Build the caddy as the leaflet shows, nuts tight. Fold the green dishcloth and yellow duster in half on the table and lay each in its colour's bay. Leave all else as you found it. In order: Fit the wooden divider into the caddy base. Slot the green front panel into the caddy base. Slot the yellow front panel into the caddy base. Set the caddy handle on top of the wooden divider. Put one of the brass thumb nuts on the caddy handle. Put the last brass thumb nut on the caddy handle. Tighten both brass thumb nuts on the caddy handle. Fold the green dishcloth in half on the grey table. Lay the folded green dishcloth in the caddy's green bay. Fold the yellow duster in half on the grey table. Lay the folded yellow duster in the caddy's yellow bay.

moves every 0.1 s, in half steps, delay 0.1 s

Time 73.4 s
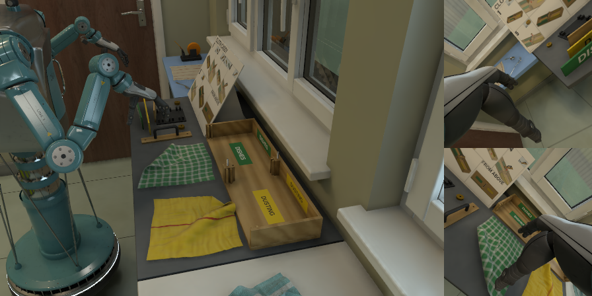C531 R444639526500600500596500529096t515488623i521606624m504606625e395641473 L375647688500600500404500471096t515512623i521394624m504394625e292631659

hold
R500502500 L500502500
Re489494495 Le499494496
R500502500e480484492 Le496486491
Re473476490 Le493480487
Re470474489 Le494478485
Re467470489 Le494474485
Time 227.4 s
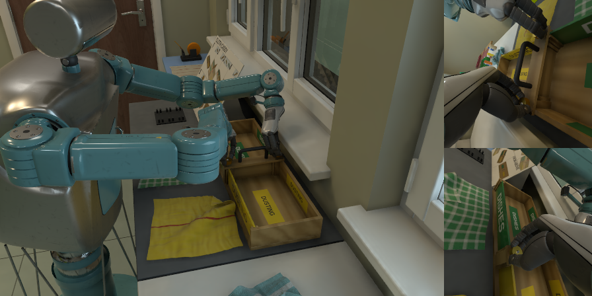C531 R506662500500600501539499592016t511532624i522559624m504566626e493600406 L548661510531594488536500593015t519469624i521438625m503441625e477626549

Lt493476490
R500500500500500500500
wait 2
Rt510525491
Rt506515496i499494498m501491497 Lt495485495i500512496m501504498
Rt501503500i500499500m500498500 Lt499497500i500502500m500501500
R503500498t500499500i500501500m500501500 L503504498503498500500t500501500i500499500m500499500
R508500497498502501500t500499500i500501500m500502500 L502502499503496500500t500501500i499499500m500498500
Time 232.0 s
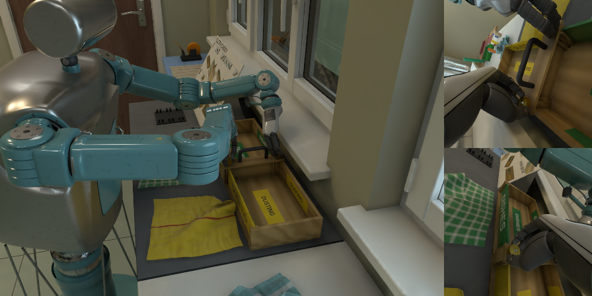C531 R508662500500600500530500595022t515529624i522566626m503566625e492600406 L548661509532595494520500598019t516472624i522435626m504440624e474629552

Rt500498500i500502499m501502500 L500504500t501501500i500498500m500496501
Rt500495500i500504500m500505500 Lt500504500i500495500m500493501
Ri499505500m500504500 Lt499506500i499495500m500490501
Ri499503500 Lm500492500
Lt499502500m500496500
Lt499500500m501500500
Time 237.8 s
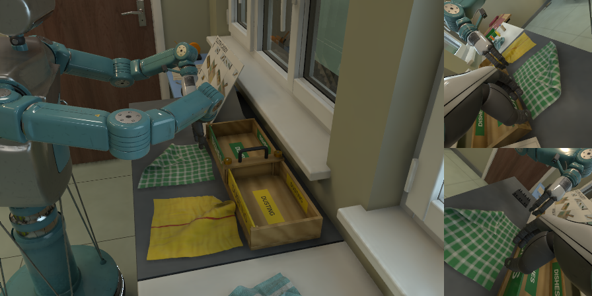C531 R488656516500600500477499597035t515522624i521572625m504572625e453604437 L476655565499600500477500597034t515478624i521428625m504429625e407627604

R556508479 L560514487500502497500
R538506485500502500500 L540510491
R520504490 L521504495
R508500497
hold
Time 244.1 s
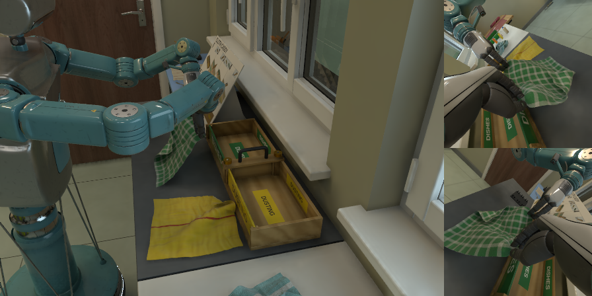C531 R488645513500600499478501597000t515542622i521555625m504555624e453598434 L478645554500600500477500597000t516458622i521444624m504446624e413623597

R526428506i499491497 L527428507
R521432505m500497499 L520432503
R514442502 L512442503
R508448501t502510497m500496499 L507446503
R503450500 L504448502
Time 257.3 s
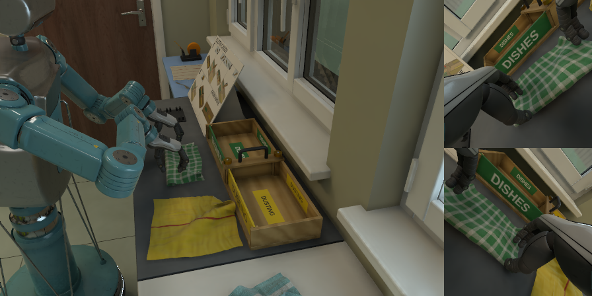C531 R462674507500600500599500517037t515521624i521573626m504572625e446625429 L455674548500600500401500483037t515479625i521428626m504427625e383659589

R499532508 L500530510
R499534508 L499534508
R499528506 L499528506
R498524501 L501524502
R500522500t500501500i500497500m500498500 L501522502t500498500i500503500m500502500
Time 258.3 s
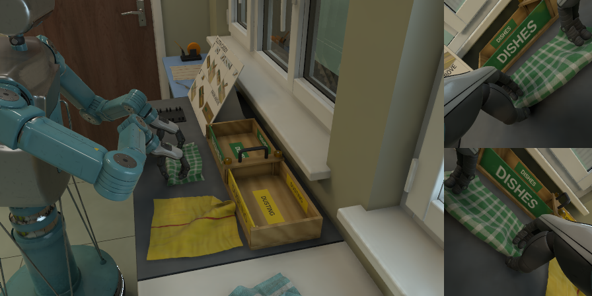C531 R464683509501600501599499516021t516530623i521566624m504567624e444628431 L457683550501600500401501483020t516468623i521433625m504432624e379660591

R503508500t500507498i499492498m500497499 L503506500t500494498i499508498m500504499
R503506500t500504499m500497500 L503506500t500496499m500503500
R503506500t500503500i500495499 L504506502t500497500i500505499m500502500
R504506499t500503500i500496500m500498501 L504504502i500504499m500502500
R504504499t500504500i500496500m500498501 L506504501t500497500i500504500m500502501
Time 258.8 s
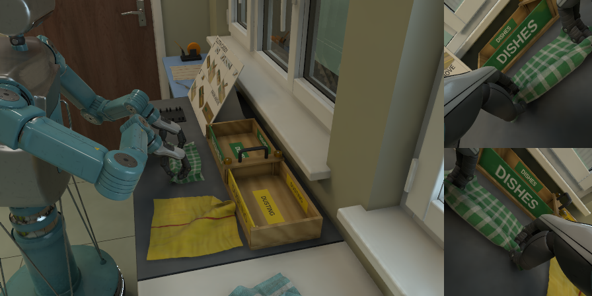C531 R465683509500600500599500517007t516539621i521558623m504563623e444628432 L458683550501600500401501483006t517459620i521441623m504437623e380660590

R504504499t500505499m500497500 L506504501i500504500
R507506500t500506498i500496499m500497500 L506504501t500496499i500504499m500502500
R507506500t500507498i500496499m500497500 L507504503t500495498i500504499m500502500
R507506500i500496499 L507504503t500494498i500504499
R507506500m500498500 L506504501
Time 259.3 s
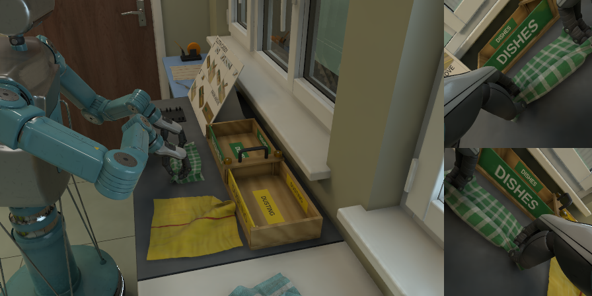C531 R466683509500600500599500517003t516539622i521555623m504559623e445628432 L459683551500600500401500483002t516459621i521444623m504441623e381659590

R506504498t500508498i500496499m500498500 Lm500501500
R504496499 L503496500t500493498i500504499
R503484498t500509497i500496499m500498500 L501484502
R504466499498498504500i500495499m500498500 L500466500499500506500t500493498m500501500
R503452500499496508500t500508498 L498452497499498508500t500493498i499505498
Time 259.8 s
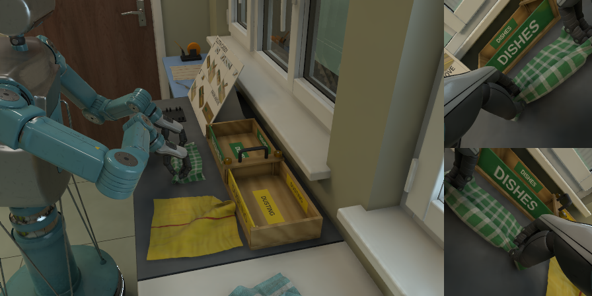C531 R466682510500600500599500517000t516541622i521555623m504556623e445627432 L460682551500600500401500483001t516459621i521444624m504442623e382659590

R504440502498494511500i499494498 L498440497498494511500i499506498m500502500
R506434501496492515500i499493498m500498500e517456500 L496434498496492515500e551474486
R506438501496494515500t501509497e517456503 L496438498496494515500
R504452502498496511500i500492497m500497499 L497452500499496513500t501492497i500507498m500502500
R501472502499496506500t501510496i500491497 L499474498500498507500
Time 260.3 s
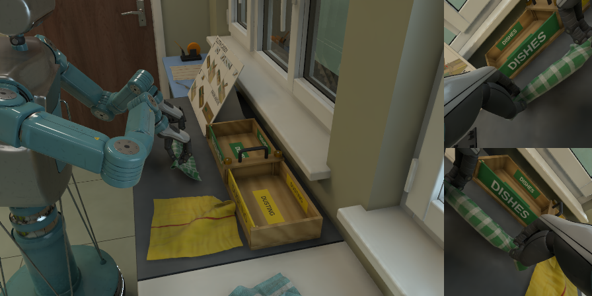C531 R467667510489599497597511521000t516541622i521555625m504555624e449618432 L458667550490599497403489479000t516458622i521444624m504443624e392654587

R502488499500498503500 L500490500500498503500
Li499507498m500502499
R500502500 Lt500491497
hold
Rm500498499
Li500508497m500502499
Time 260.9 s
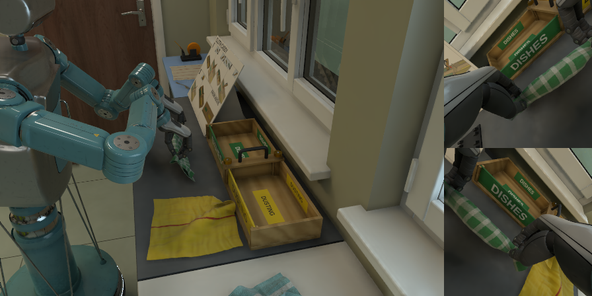C531 R467663510486599497596514523000t516541623i522554625m504554623e449617432 L458663550486599496404486477000t516459622i521445625m504444624e395652586

L502500499
hold
Lt501490496
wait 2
R518496504501500494500 L517496503502500496500
R537490508501500492500 L537492508501500492500
R560486511503500488500 L560486511502500486500
R574482514504500482500 L574482514504500482500
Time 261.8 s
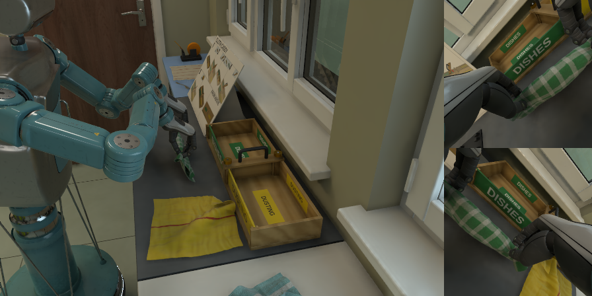C531 R475661511492600498597509523000t516541623i522554625m504554623e450616433 L465661551492600498403491477000t516459622i521445625m504444624e398650586

R581480513505500479500 L579482515506500481500e531464519
R582482515505500479500 L580482516505500479500e531462522
R583488517505500479500 L583486519505500479500
R580494516505500479500e504494519 L582494518504500478500
R578504516505500477500e503500518 L578506516504500478500
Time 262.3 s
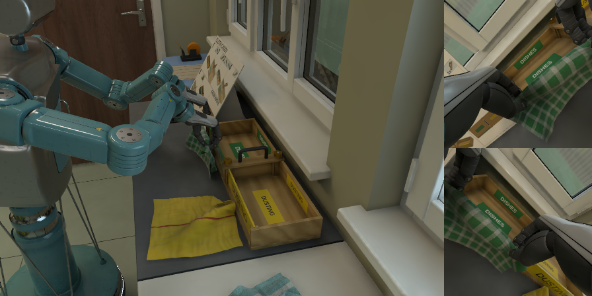C531 R495658515508600501597492523000t516541623i522554625m504554623e451614436 L485658556507600502403508477000t516459622i521445625m504444624e404644588

R573514516505500477500e500510520 L572516515505500477500
R568526515505500477500e496518522 L569526514505500477500
R562532515506500478500e495522523 L565530515505500477500
R555536512505500479500e495526523 L557534514504500478500
R551538513506500481500e493526525 L550536511503502480500
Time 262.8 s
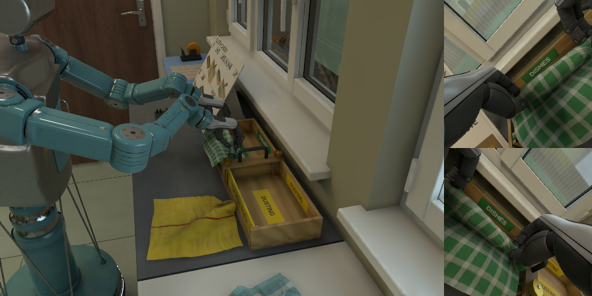C531 R515664520529596506593471522000t516541623i522554625m504554623e450618443 L506664560528596507407529478000t516458622i521445625m504444624e406642585

R547538511506500484500 L547538511503500483500
R543538509504500485500 L544538510504500485500
R539534509502500489500 L539534509502500489500
R533530508 L535528507
R530524508502500496500 L532524507500500497500
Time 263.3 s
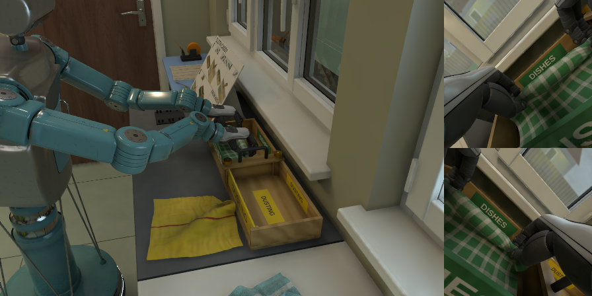C531 R526672522539592508589461521000t516541623i522554625m504554623e449622450 L516672563538592509410539479000t516458622i521445625m504444624e408642582

R529524506 L529526506500500497500
R527524507 L526524506
R523520505 L523520505t501491497
R514512502t500505498i499496498m500501500 L515512504t500495498i500504498m501500500
R506506501t500496501i499503500m500505502 Lt499504501i500498500m500496501
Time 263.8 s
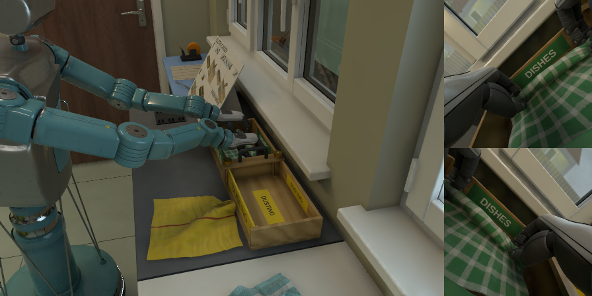C531 R533678524540591509589459521000t516541623i522554625m504554623e447624460 L524678564539592509411540479000t516458622i521444625m504443624e413637575

Rt499490502i499508501m500509502 L499502498t499510502i500493501m500494502
Rt500489502i500508501 Lt499511502i500493501
R499500498
R498500497t500493501 L498500501t500507501
R496488498t500494501 L494490499t500506501
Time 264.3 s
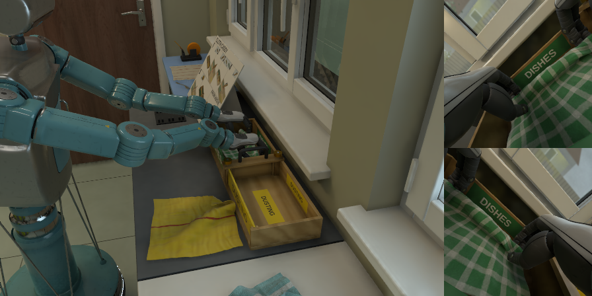C531 R533678524540591509589459521014t515534624i521563626m504563625e446624460 L524678564540591509411541479013t515466624i521437625m504438625e413637575

R492474499t499494501 L492476499t500506501
R486460498498500504500t500497501 L486460498500500503500t500503501
R479452495497500510500t500501500e517470468 L480450497499500508500t500499500
R468438493496500515500e519458462 L467438492496500515500
R456428490495500521500t500502500e518454460 L456428490495500521500t500498500
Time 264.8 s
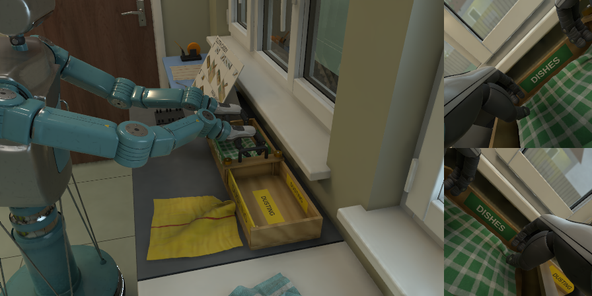C531 R529669523536593508591463521019t515529625i521563626m504563626e449621454 L520669563536593508409537479019t515471625i521437625m504438625e412638579

R439428487496500525500e514456458 L441430486495500523500
R430436484494500526500t500501500e511460460 L430438484494500526500t500499500e501486526
R427448484493500525500e507466465 L427446484496500525500
R430456484494500522500e505472472 L430454484496500522500
R443466486496500518500e502480479 L443466486496500518500
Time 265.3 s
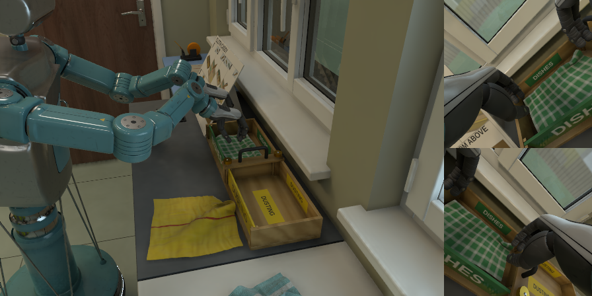C531 R512653519516599503596484522018t515530625i521563626m504563626e452610444 L502653559516599504404517478017t515469625i521437625m504438626e411636585

R461478491497500512500e502486486 L461478491497500512500e503490510
R480490497 L482490496e504490509
R494496499500500503500 L494498499500500503500
hold
hold
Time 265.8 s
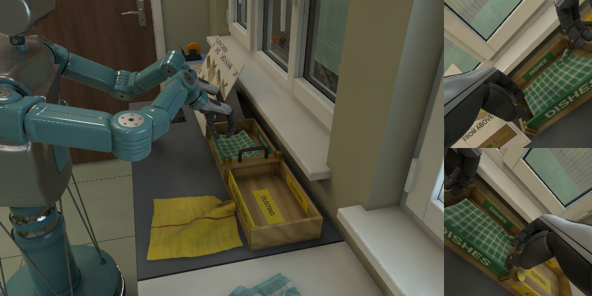C531 R504649517509600502597491523018t515530625i521563626m504563626e453607441 L495649557509600502403509478017t515469625i521437625m504438626e411634588

hold
B501497500
B501488500
B502475501
B502463501
B503452502
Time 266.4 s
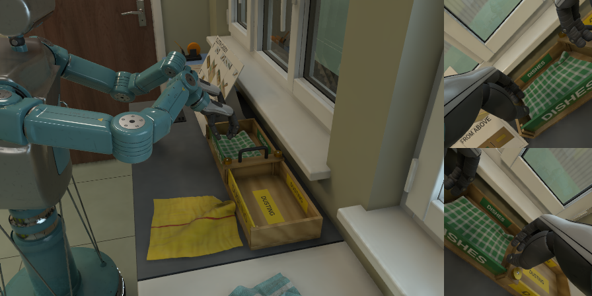C531 R506649513509600501597491523018t515530625i521563626m504563626e455607436 L496649553509600502403509477017t515469625i521437625m504438626e413634583

B504445502
B504440502
B504439502
B505440502
B504444502
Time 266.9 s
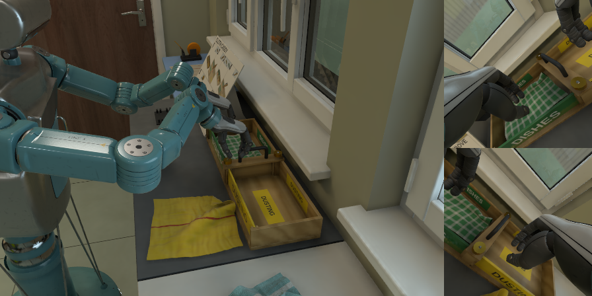C531 R515649484509600502597491524018t515530625i521563626m504563626e464607407 L505649524509600502403509477017t515469625i521437625m504438626e421634554

B503450502
B503459501
B502470501
B501482501
hold
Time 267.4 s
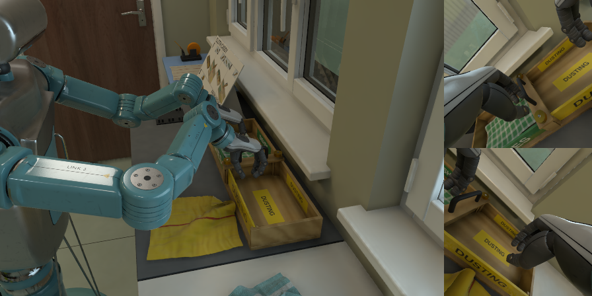C531 R523649459509600502597491524018t515530625i521563626m504563626e472607382 L513649500509600502403509476017t515469625i521437625m504438626e429634529

hold
hold
L500500500
hold
hold
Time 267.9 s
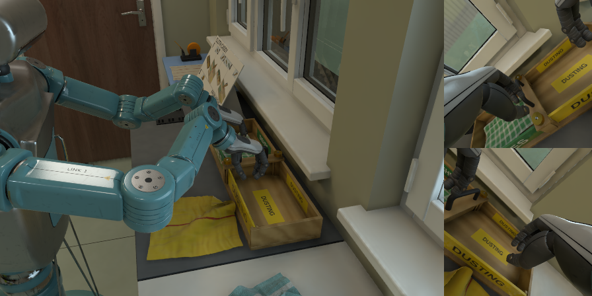C531 R522649459509600502597491524018t515530625i521563626m504563626e472607382 L513649500509600502403509476017t515469625i521437625m504438626e429634529

hold
R491502494500490500500t500497500i500503500m500503500 L490502497500512500500t500503500i500497500m500496500
R479502488500480500500t500492500i500508500m500509500 L479502491500526500500t500509500i500491500m500490500
R463504480500466503500t500492500i500508500 L465504486500542503500m500491500
R454506474498456504500 L456506483501554504500
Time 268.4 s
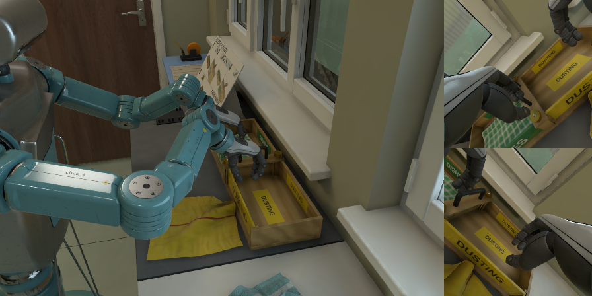C531 R520649458508600502594491534027t515526625i521568626m504568626e472608379 L510649498509600501401509488028t515474625i521432625m504431626e427635531

R448510468498450504500 L449508480501562504500
R444512466500448503500 L443512479501564504500
R440512464500446503500 L442512478501566504500
R436514462498446504500e475492434 L440514474501566504500
R435518461496448505500 L439518473501566504500
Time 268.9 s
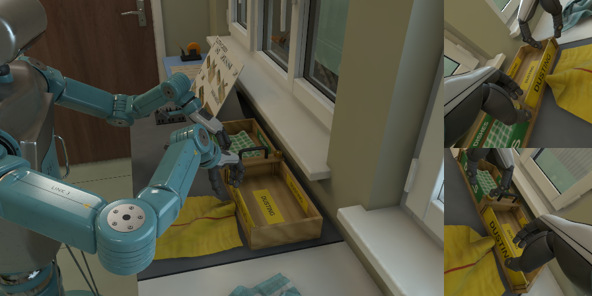C531 R503652448504600504565494576034t515522625i521571626m504572626e466608357 L494652492505600498413505549035t515478625i521428625m504428626e418638541

R431520458498448504500 L439522473501566504500
R426526455497446502500 L435526471501566504500
R422528450497446502500 L433528469502566503500
R418534451495450503500 L431532468502562503500
R418538451497452502500 L431536468502558503500
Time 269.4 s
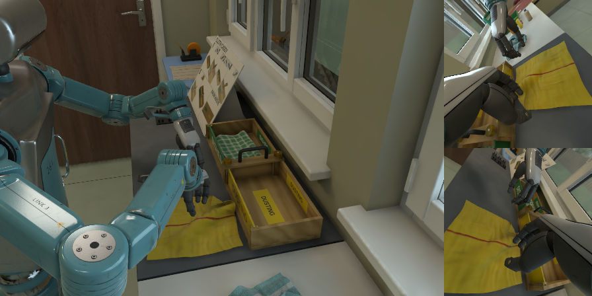C531 R483659436501600502523498597034t515522625i521571626m504572626e457608343 L476659484501600498455502589035t515478625i521428625m504428626e414640545

R417544453497458502500 L432542470501552502500
R423546457497464502500 L436546472503544500500
R431550466497472502500e474506474 L439550477503534500500
R440552474498480501500e479506481 L444552481501524502500
R454546484 L456544487
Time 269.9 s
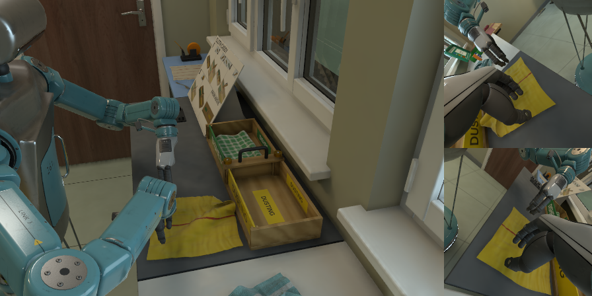C531 R465670426500600500495500600034t515522625i521571626m504572626e450610335 L461670478501600500489500599035t515478625i521428625m504428626e410644544

R469534491500496500500 L470534492500504500500
R485520496 L486520498
hold
hold
hold
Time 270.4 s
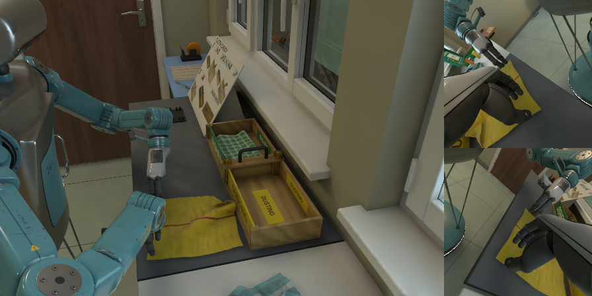C531 R460676424500600500492500600034t515522625i521571626m504572626e447612333 L456676476500600500492500600035t515478625i521428625m504428626e405647545

hold
hold
L500498500
R498500501
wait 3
R500506500500502500500 L498506501501496502500
R498512501500506500500 L497512502501490502500
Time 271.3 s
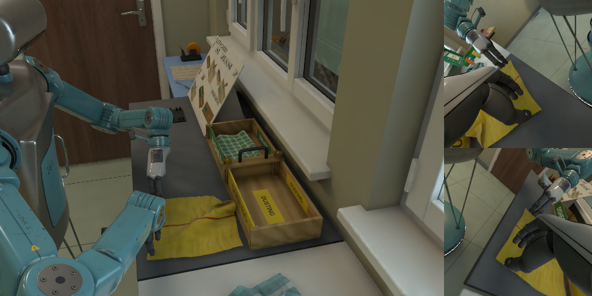C531 R459676425500600500492500600034t515522625i521571626m504572626e447612333 L456676476500600500492500600035t515478625i521428625m504428626e405647545

R497516502500506500500 L497516502500486500500
R497518502500506500500 L498518501499486498500
R498520501500506500500 L498520501500488500500
R498518501 L498518501
R498518501 L498518501500496500500
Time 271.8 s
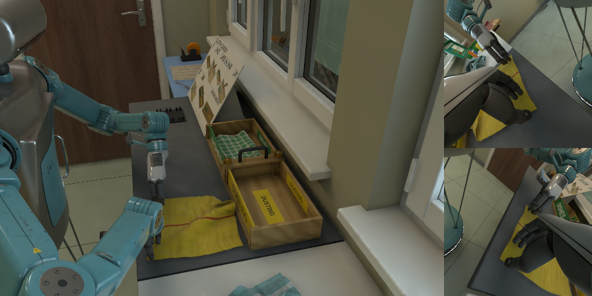C531 R459681425500600500497500600034t515522625i521571626m504572626e447615333 L455680477500600500481500598035t515478625i521428625m504428626e401649545

R500516500 L500518500
R502510499 L500512500500500500500
R502508499i500501500 L500506500
hold
hold
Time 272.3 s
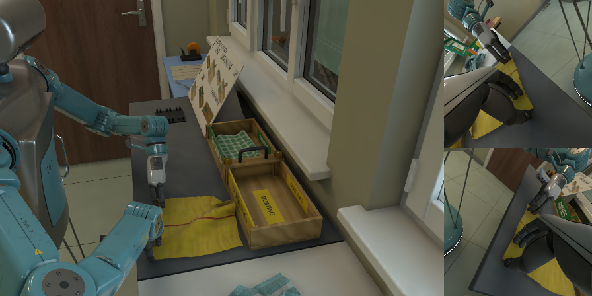C531 R459683425500600500497500600034t515522625i521571625m504571625e447615334 L455682477500600500480500598035t515478625i521429625m504429625e400650545

R502506499t500500499
Rt500502500i499500500 Lt500498500i500501500m500502500
Rt500507499i500497500m500498500 L499506498t500495499i500502500m500501500
R501504502t501513498i500493499m500497499 L500506497t501490498i500505499m500503499
R501506504t501518496i500490498m500495499 L501506494t501485497i500508499m500504499
R501504504t501514496i499490497m500495498 Lt501489498i500506499
R501504502t501509498i499491498m500495499 L500504497t501489497i499508498m500504499
R502504503i500493499 L500504497i499508498m500504499
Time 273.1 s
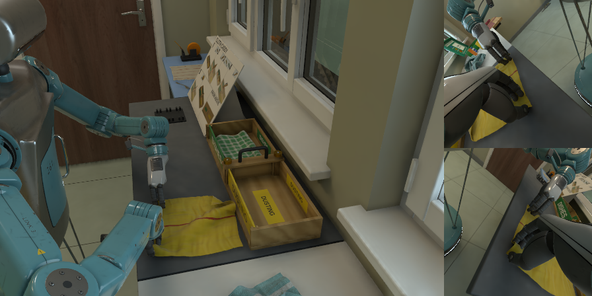C531 R459683426500600501497499600013t516537621i521564624m504567624e448616334 L455683475500600499480501598018t516466622i521433625m504433624e400650544

R501502504t500503500m500497500 L502504496t500494499
R501502504t500503499i500495499m500497500 L502504496i500506499m500503500
R500502503t500503499i500495499m500497500 L502502496t500498500i500505499
R500502503t500503499i500495499m500497500 L502502496t500497499i500504499m500503500
R501502504t500503500 L502502496t500497499i500504499m500503500
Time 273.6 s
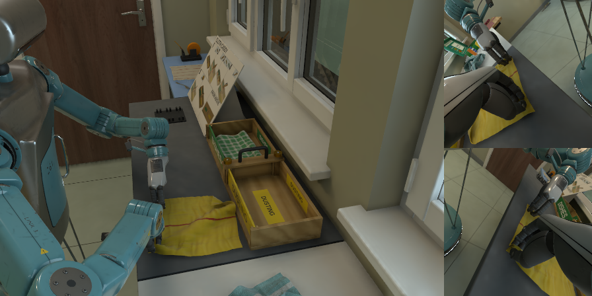C531 R459683428500600500497500600002t516543620i521558623m504561623e448616335 L455683474500600500480500598004t517458621i521441623m504438623e401650543

R501502504i500495499m500498500 L501502494i500503500
R499502506t500505499m500498500 Lt500498500i500503500
R500502507i499495499m500498500 L502502496t500497500m500501500
R500502507t501506498m500498500 L501502494i500503499m500501500
R499502506m500498500 L501502494t500496499i500503500m500502500
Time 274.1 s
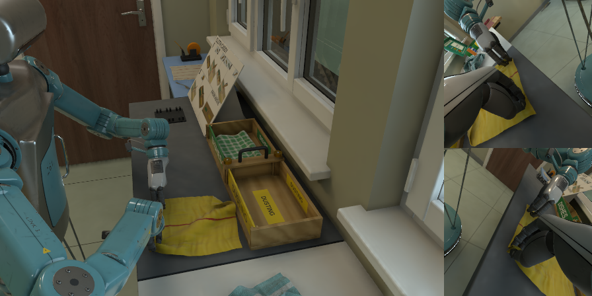C531 R459683429500600500497500600000t516542621i521556624m504558623e449617336 L456683473500600500480500598000t516456621i521445623m504442623e402650543

Rt501507498i500495498 L501502494
Lt500495499
Rt501508498m500499500 Lt501494498i500502499m500501500
Ri500494498 Li500503499m500502500
Rm500498499 Lt501493497
Rt501508497
hold
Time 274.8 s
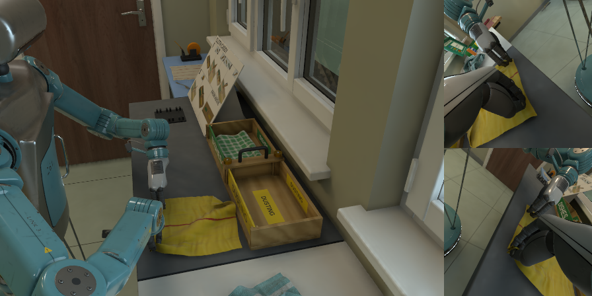C531 R459683429500600500497500600000t515542622i521555624m504556624e449617337 L456683472500600500480500598000t516456621i521447623m504445623e402651542

L500498500t501495499i500502500
L500494500t500502501i500498501m500497501
L501492502t500510503i500493502m500493502
L501490504t500513502i500492501m500493502
L501486509t500512502i500492501m500493501
L501482512t500512501i500490501m500491501
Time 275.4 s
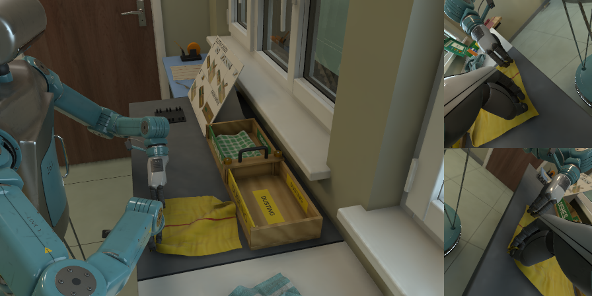C531 R459683429500600500497500600000t515543622i521555624m504556624e449617337 L456681473500600500480500598011t515466624i521439625m504439625e402650542

L500478514t500511500i500490500m500490500
L501476519i500493500
L502480516m500496500
Lt500502500
L501496502
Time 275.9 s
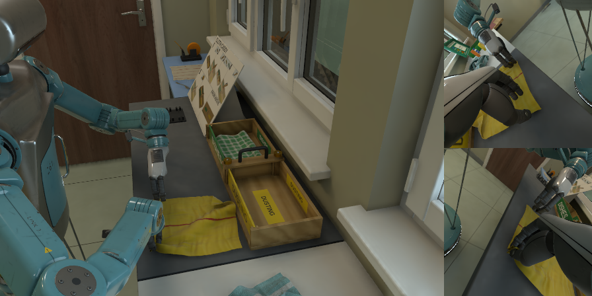C531 R459683429500600500497500600000t515543622i521555624m504556624e449617337 L456676477500600500480500598034t515478624i521429625m504428625e403648545

hold
hold
hold
L498514494500504500500
L495526489500506500500
L496530491500506500500
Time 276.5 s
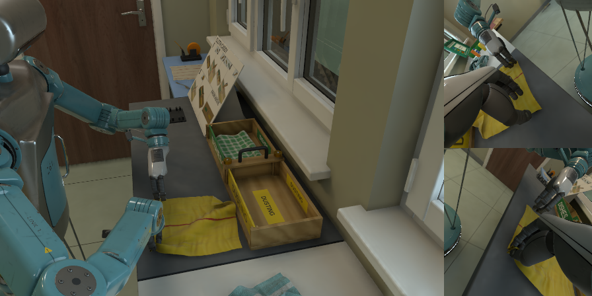C531 R459683429500600500497500600000t515543622i521555624m504556624e449617337 L456676476500600500481500598035t515479624i521429625m504428625e403648545

L498526494
L499522498500502500500
L499518498t500498500i500501500m500502500
L500510497t500496500i500502500m500501500
L500508497t500498500i500501500m500501500
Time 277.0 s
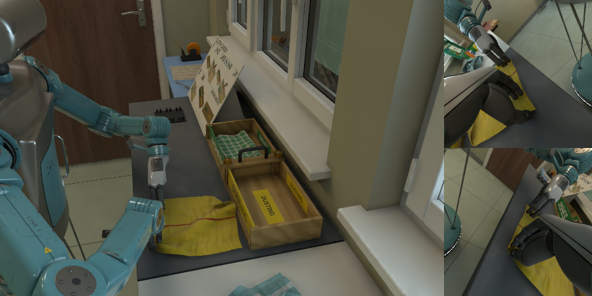C531 R459683429500600500497500600000t515543622i521555624m504556624e449617337 L455682475500600500484500599034t515478624i521429625m504429625e402650544

Lt500498500
L500508497t500492499i500504500m500503500
Lt501486497i500507499m500504499
L500506497t501484496i500508498m500505499
L500506497t501488497i500508498m500505499
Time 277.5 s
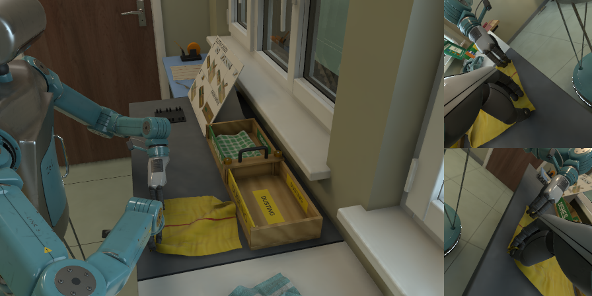C531 R459683429500600500497500600000t515543622i521555624m504556624e449617337 L456683474500600500484500599022t515471623i521434625m504433625e402650543

L500506497
Li500507499m500503500
L500504500t500497500m500503500
L499504498i500506499
L500506497t500496499i499507498m500503499
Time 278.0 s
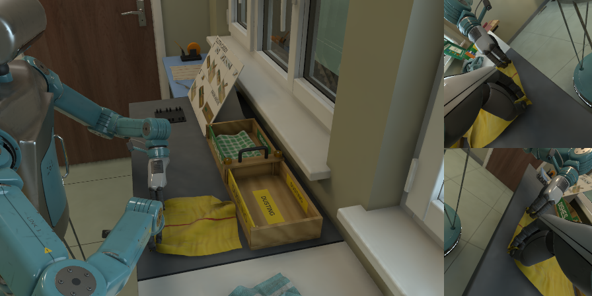C531 R459683429500600500497500600000t515543622i521555624m504556624e449617337 L456683472500600500484500599006t516459621i521439624m504438624e403650542

L500504497t500496499i499506499m500503500
L500504497
Lm500502500
L500504497t500495499i500505499m500502500
L502504496m500502500
